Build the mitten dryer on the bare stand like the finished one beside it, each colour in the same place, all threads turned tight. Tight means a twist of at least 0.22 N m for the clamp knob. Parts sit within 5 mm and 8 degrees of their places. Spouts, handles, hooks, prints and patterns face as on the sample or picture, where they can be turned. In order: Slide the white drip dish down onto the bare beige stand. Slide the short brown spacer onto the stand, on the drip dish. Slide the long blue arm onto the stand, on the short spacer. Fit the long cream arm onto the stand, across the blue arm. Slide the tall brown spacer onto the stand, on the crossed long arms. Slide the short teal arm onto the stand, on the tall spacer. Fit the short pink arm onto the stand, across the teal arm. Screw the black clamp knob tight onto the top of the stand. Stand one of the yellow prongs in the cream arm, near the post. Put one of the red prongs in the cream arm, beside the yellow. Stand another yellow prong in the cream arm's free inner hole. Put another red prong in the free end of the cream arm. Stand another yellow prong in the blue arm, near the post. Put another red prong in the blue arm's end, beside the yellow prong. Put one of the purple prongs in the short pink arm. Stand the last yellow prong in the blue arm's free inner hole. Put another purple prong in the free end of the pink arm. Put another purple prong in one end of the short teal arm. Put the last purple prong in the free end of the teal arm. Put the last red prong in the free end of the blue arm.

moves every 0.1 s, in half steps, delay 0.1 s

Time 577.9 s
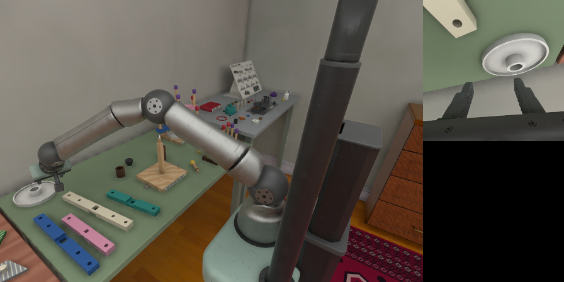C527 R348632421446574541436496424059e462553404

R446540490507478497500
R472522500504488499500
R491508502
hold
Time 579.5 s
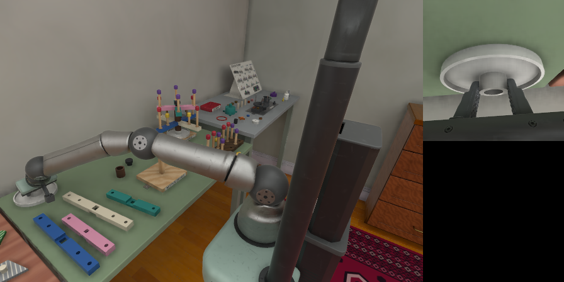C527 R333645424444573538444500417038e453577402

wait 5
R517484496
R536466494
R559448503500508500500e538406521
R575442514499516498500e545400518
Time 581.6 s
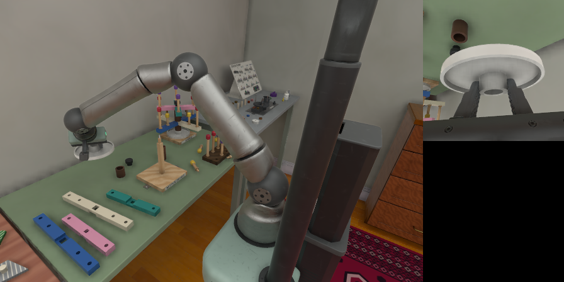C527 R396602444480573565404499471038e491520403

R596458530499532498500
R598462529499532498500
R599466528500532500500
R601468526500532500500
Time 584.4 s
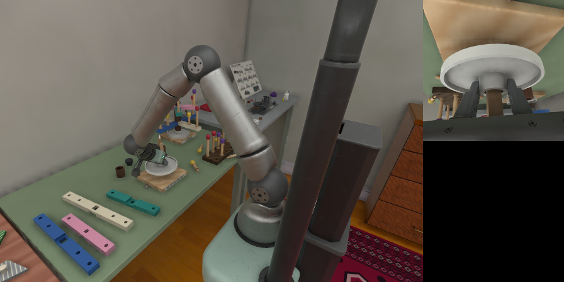C527 R451635458522573565405500533038e493521409

R500536500
R500516500
hold
hold
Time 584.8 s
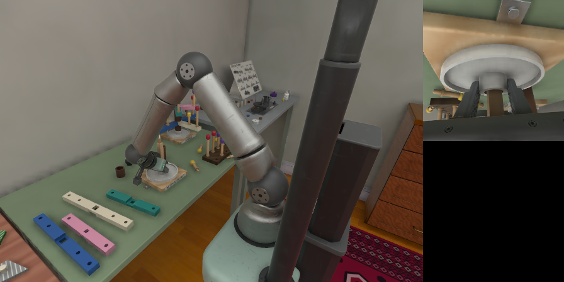C527 R451640458522573565405500532038e490523410

R500500500500500500517
hold
hold
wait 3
R492484483
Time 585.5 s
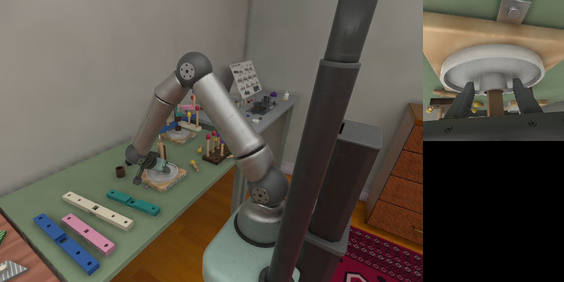C527 R451640458522573565405500532055e490523410

R480466465498500501500
R459460456496494501500
R439466459494488502500
R421474472493486501500
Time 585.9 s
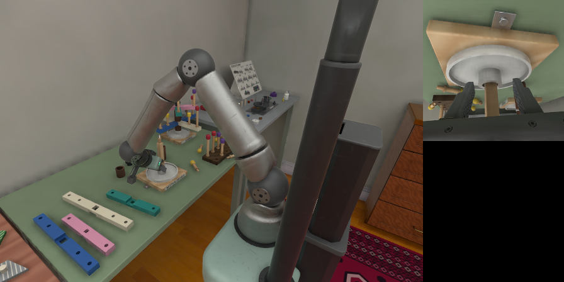C527 R445633451519575564404500529055e491520406

R407480483493486501500
R399490496493486501500e469530520
R397498506491484502500
R399508515491484502500
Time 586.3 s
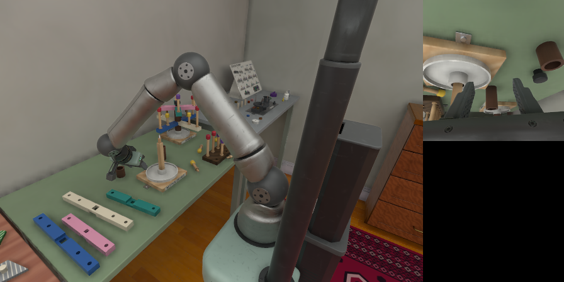C527 R424629448512578561402501519055e485527409

R407516516493484503500
R433524518494488502500
R458530518497490503500
R479520512
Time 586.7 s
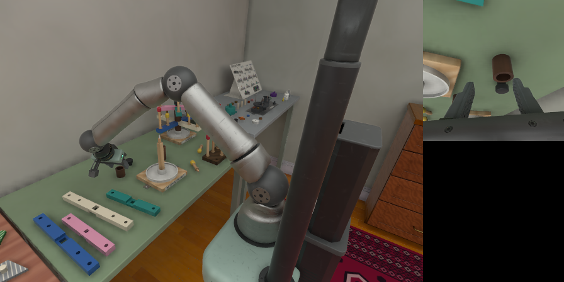C527 R406633451505582557400500509055e477536413

hold
R501500502
hold
R501504502
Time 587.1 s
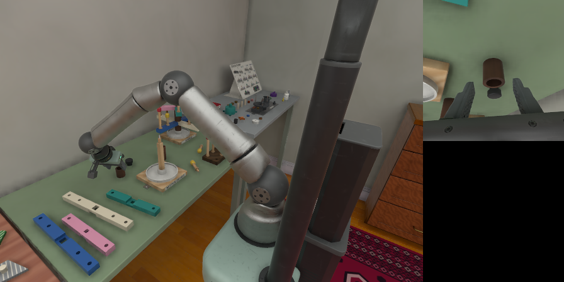C527 R404635453504582557400500507055e477536413

R502518512
R500534523499500498500
R501540527
R502536524
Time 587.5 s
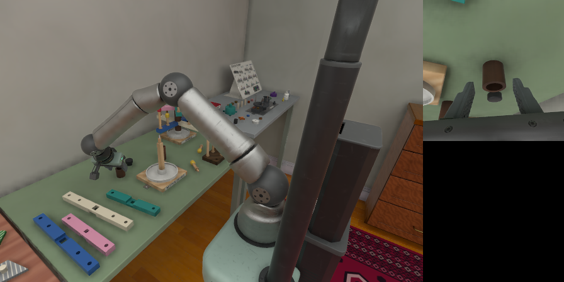C527 R405640456504582557400500507055e475540416

R501520514
R501506504
hold
hold
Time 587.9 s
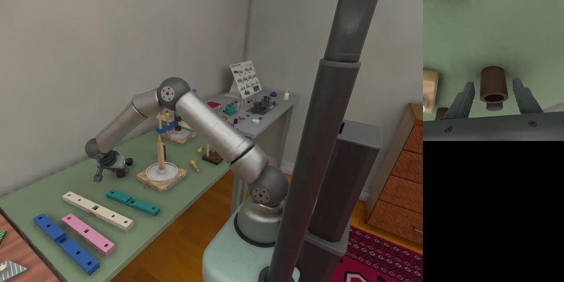C527 R405644458504582557400500507055e475542417

R500500500500500500460
R500500500500500500460
R500500500500500500460
hold
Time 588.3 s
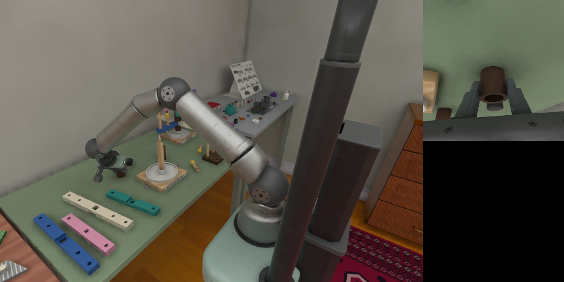C527 R405644458504582557400500507037e475542417

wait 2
R503470500
R508438501
R524418501
R540416501
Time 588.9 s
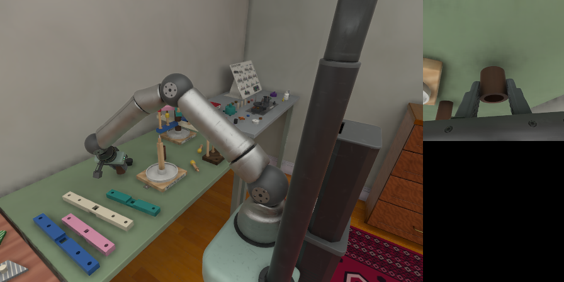C527 R406635458504582557400500507037e480534415

R555416504
R563418505
R565418504e574440487
R565418504
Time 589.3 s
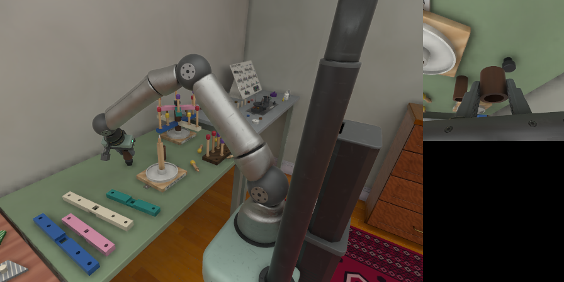C527 R419616459504582557400500507037e495520412

R563418505
R561418502
R564418500
R567422497
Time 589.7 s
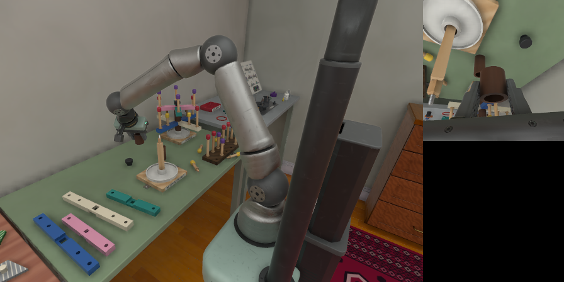C527 R433597460504582557400500507037e512509404

R570444495
R569472493
R552502494
R530520496
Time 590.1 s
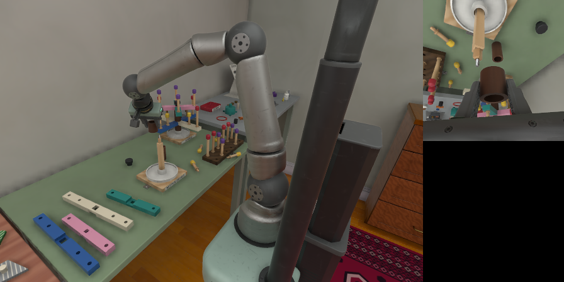C527 R448587459504582557400500507037e524503395

R513518500
R504506499
hold
hold
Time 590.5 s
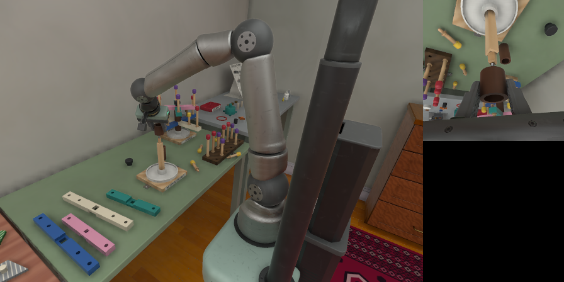C527 R451590458504582557400500507037e524503395

hold
R500516500
R499532498
R499536498
R502536499
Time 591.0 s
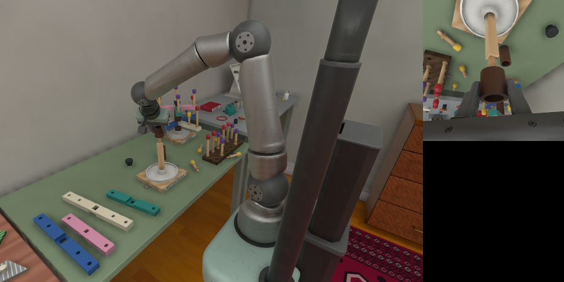C527 R451594458504582557400500507037e523503396

R500538500
R500542500
R500554500
R500568500
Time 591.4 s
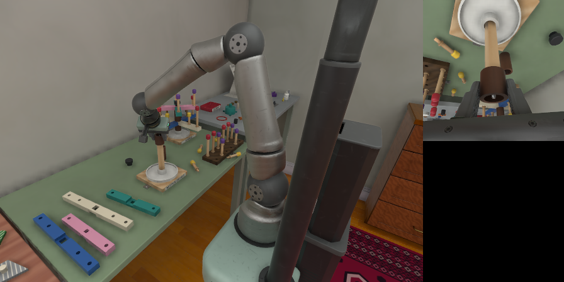C527 R451604458504582557400500507037e518506400

R500580500
R500586500
R500584500
R499572498
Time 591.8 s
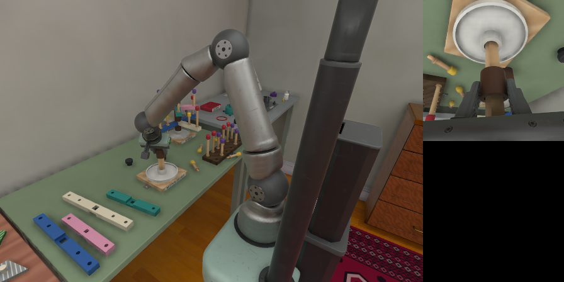C527 R451622458504582557400500507037e509511407

R502550499
R502530499e487514518
R500514500e496508511
Re500502503
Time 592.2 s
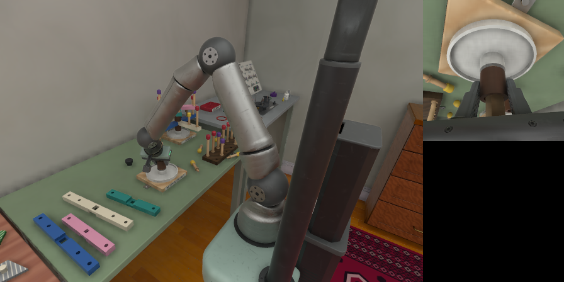C527 R451632458504582557400500507037e505514411

hold
hold
R500500500500500500512
hold
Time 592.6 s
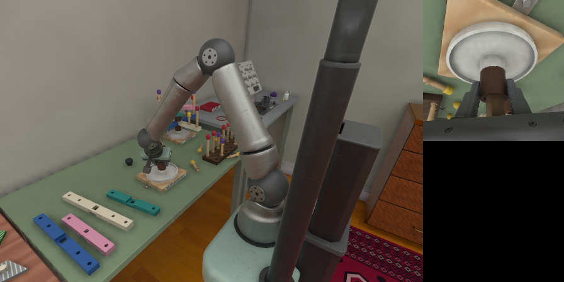C527 R451632458504582557400500507039e505515411

hold
hold
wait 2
R496476480497496500500
R492454455496492498500
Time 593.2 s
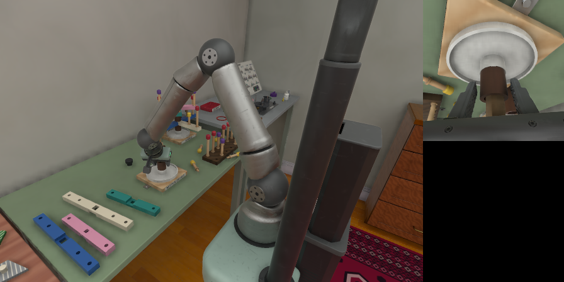C527 R451630456503583556400500506049e506513410

R483458429491484495500
R468476410485474491500
R458492403484472493500
R451502404484472493500
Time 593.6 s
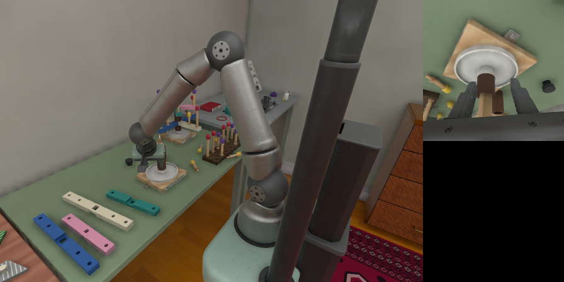C527 R444624438499587549401505489049e510510403

R446510405482470491500
R443514404481470492500
R443516407481470492500
R441514408482470491500
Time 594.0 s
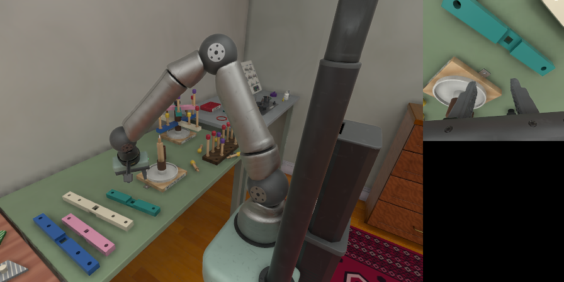C527 R432627416495593535407508465049e503513404

R441514408484470493500
R441514408484472493500e453534518
R441512408484472493500
R441512408482470494500
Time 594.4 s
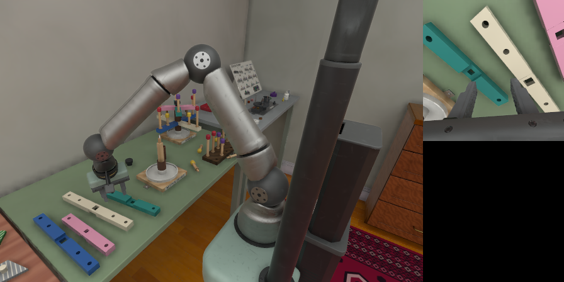C527 R419630396495597522418508444049e492520407

R442512406481470492500
R444512409482470491500
R444516409484472493500
R450518412485472494500
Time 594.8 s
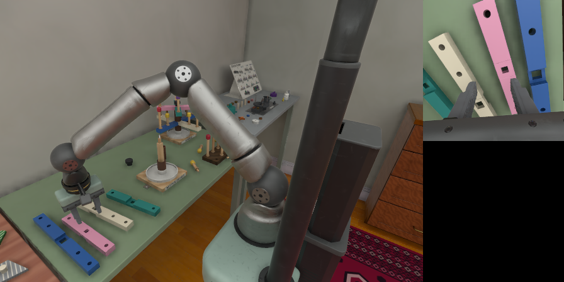C527 R406632375498600508433504426049e479532407

R461524429486476496500
R475526453489484496500
R487516477493492498500
hold
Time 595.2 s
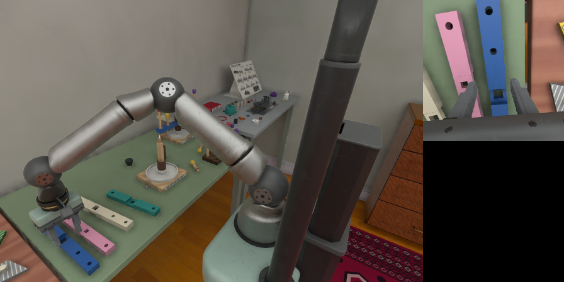C527 R400637364500600500444500417049e470541405

hold
R501522502
R500544500500498500500
R500550497
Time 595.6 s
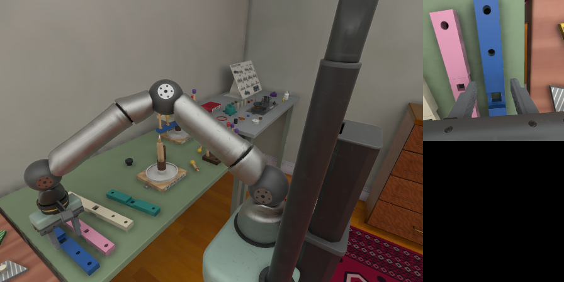C527 R400642364500600500444500417049e469543406

R502542499
R500524500
hold
R500500500
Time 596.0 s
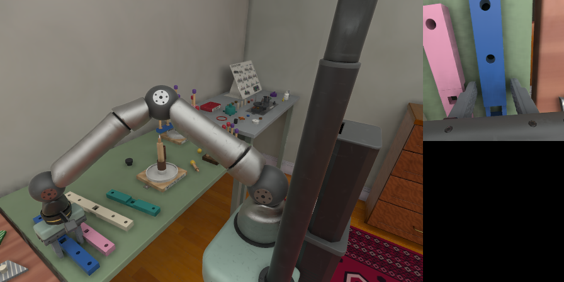C527 R400648363500600500445500417049e467545405

hold
R500500500500500500460
R500500500500500500460
R500500500500500500460
hold
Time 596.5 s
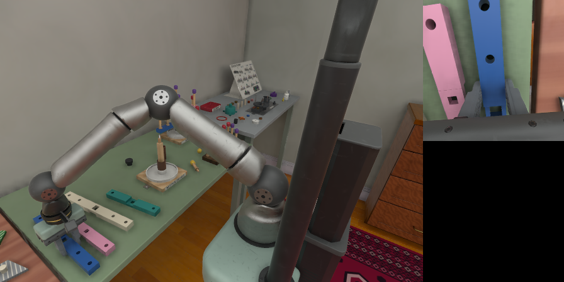C527 R400648363500600500445500417031e467545405

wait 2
R501468502500510500500
R502436506500520500500
R512418521501528502500
R520418538500532500500e549446517
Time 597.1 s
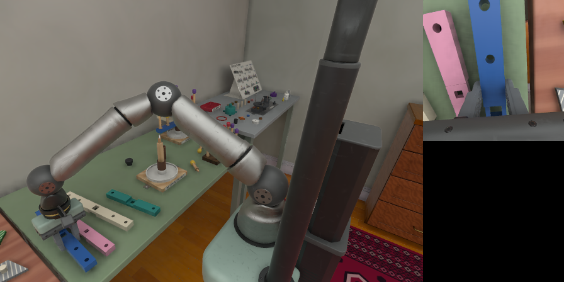C527 R401639365500600500436500423031e472538405

R531424555500536500500e556448524
R534434565500538500500
R540438568500536500500
R541440570502536499500
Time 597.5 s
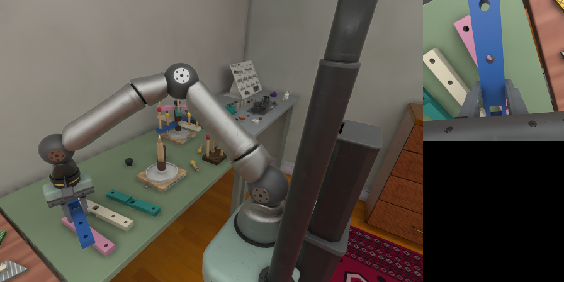C527 R407622377499600500417499444031e486526410

R539442571502536499500
R539442571500536500500
R542444574500536500500
R542446574499536498500
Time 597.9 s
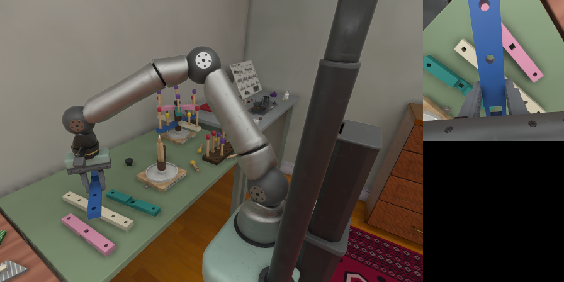C527 R417609393499600500405499470031e501516411

R540448575499536498500
R540448575502536499500
R542450577502536499500
R543454579502536499500
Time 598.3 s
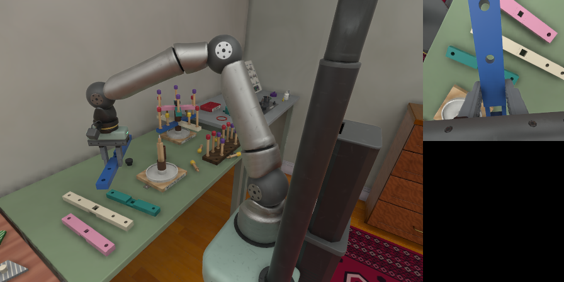C527 R426598410500600499400500498031e513510409

R543460581500536500500
R544462583500536500500
R543470586502536499500
R543480586502536499500
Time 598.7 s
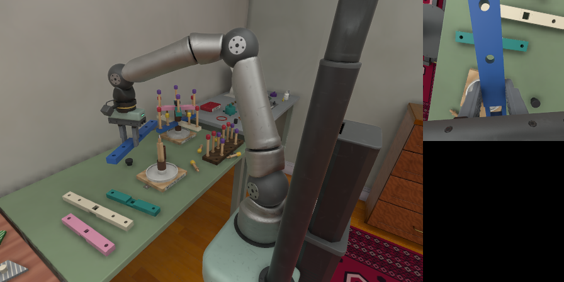C527 R435590426500600499403500523031e520507408

R542500584500536500500
R538516579500534500500
R526530554502526499500
R510538528502516499500
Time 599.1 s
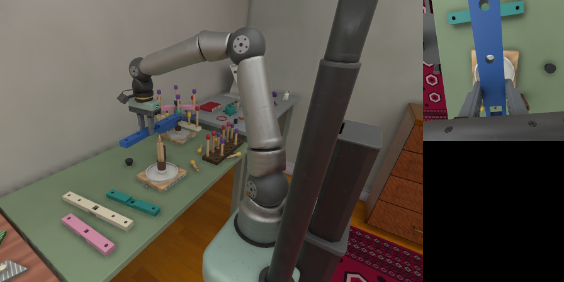C527 R445590446500600499414500551031e524507410

R503526510502508499500
hold
hold
hold
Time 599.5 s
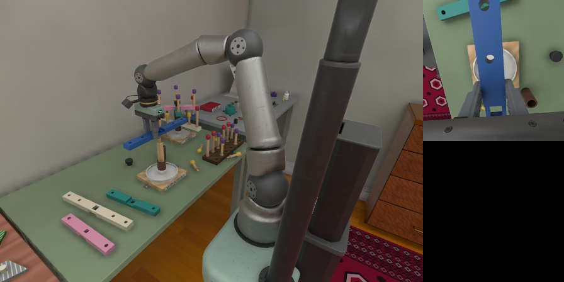C527 R445594448500600500417500556031e523508412

R500514500
R502526499
R500530500
R499526498
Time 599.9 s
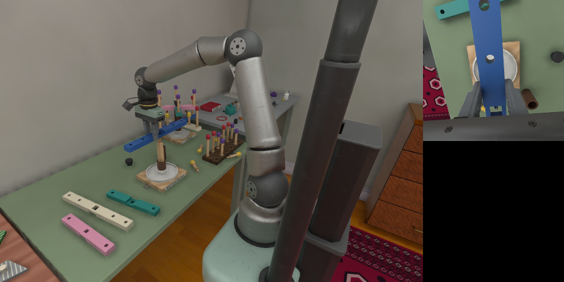C527 R446598448500600500417500555031e522509413

R499526498
R500526500
R500526500
R500522500
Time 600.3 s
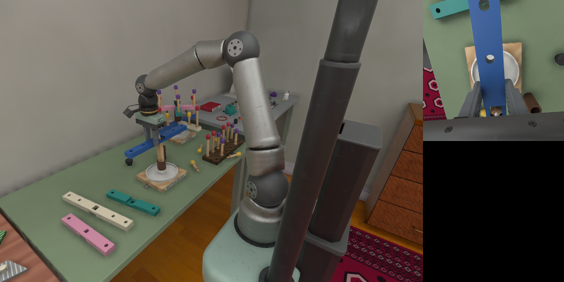C527 R445604448500600500417500555031e521510415

R502514499e503504510
R502506499498500501500
hold
hold
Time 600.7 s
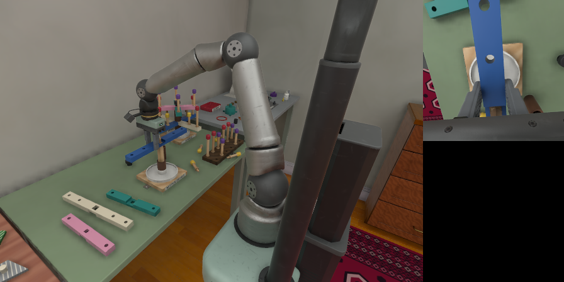C527 R445607448499600500417500555031e521511416

R500528500
R500556500
R502572499
R500572497
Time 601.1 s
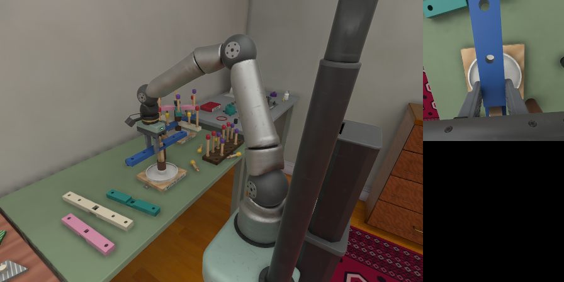C527 R445615449500600499417500555031e519513420

R502558499
R502536499
R502516499
hold
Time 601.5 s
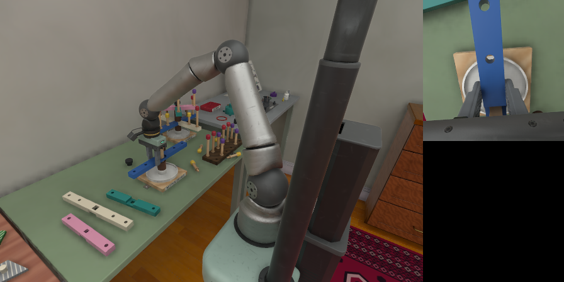C527 R445626448499600500417500555031e516516424

hold
R502500499500502500518
hold
hold
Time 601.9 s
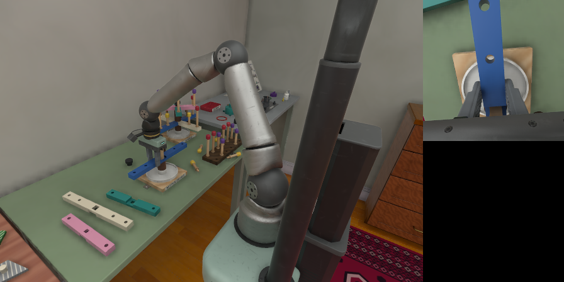C527 R446627448500600500417500556049e516516423

hold
hold
hold
hold
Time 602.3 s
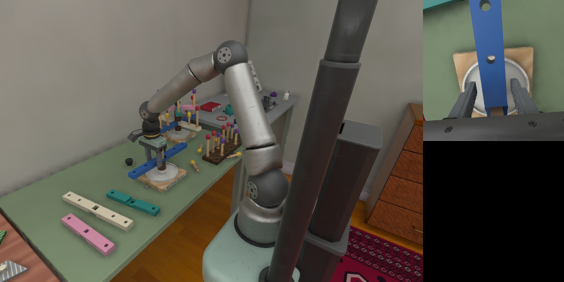C527 R446626448500600500417500556049e516516423

R499496498
R496476495500506500500
R490454490500514500500
R478446479500526500500
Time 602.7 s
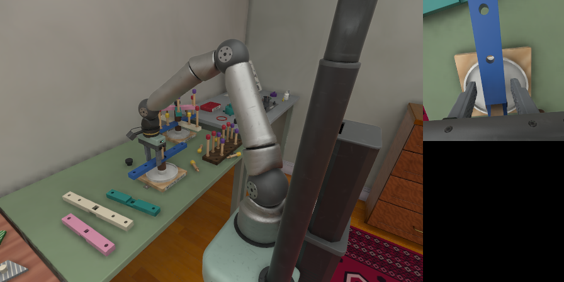C527 R445621447499600500420500560049e516514421

R466450468500534500500
R459462459500536500500
R454476455500536500500
R448488455499536498500
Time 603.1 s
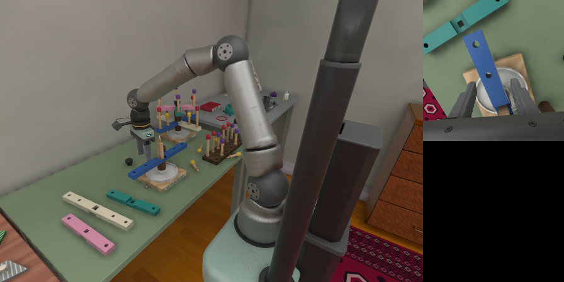C527 R436612439499600500439500579049e513513415

R445498452499536498500
R447506453500536500500
R447510453500536500500
R448516455500536500500
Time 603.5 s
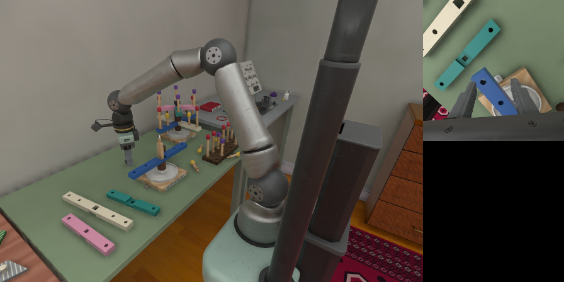C527 R424613428500600500464500593049e504515412

R448522457500536500500
R448524457500536500500
R448528457500536500500
R449530459501536502500
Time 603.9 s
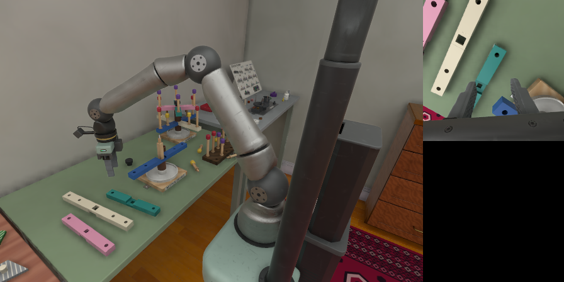C527 R412619418501600500491500600049e493521409

R450532463501536502500
R448534465500536500500
R450538466500536500500
R452542469500536500500
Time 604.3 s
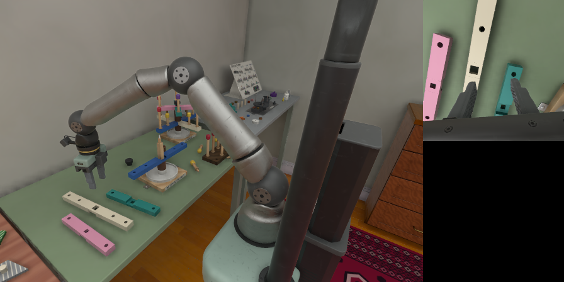C527 R400626410501600500520500598049e481528405

R456546474500534500500
R468546482501530502500
R481542489501526502500
R492526496
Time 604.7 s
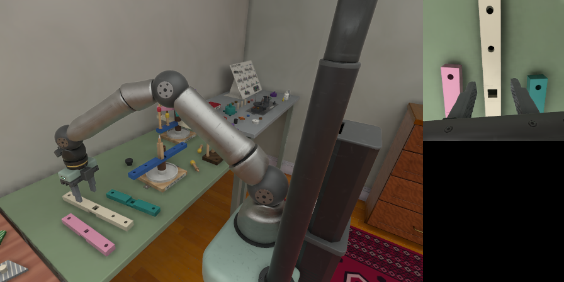C527 R393636406500600501543499590049e473536402

R499510498498504501500
hold
R500498500
hold
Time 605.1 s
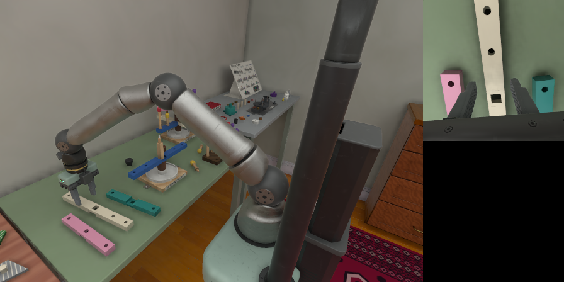C527 R393637406500600500544500590049e473536402

hold
R500522500
R501542502
R501548502e486522511
R500542500
